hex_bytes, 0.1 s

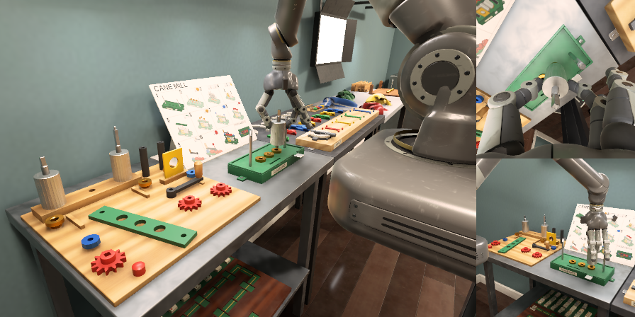R 140 246 952, 0 100 0, 100 0 9, 42, tips 0 -34 175, 30 100 175, 0 31 177, -30 100 175. Base. Camera 384, 0 37 93, 100 0 0

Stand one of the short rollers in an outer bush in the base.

800800800800800800D1C800800800800800800800800800800800800800800800
